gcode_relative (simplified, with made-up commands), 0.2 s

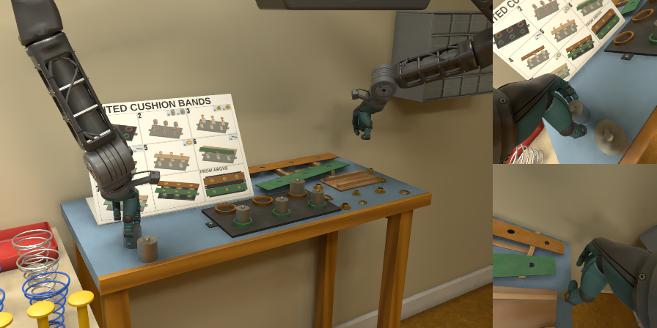R 357 -315 111, 0 -1 -100, 98 -21 1, 21, tips 16 22 106, 17 72 107, 6 43 74, -10 40 66. L 94 425 33, 0 -1 -100, -98 21 0, 59, tips 15 -10 124, 24 -84 126, 6 -84 125, -10 -40 66. Base. Camera -888 511 500, 89 -32 -31, -34 -94 0

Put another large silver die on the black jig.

T1 G91 G1 X0.0 Y0.0 Z0.0 A0.0 B0.0 C0.0 S21.1
T2 G91 G1 X0.0 Y0.0 Z0.0 A0.0 B0.0 C0.0 S43.9
T2 M100 (thumb) -0.1 -10.7 0.0
T2 M100 (index) 0.0 8.8 0.4
T2 M100 (middle) 0.1 8.7 0.0
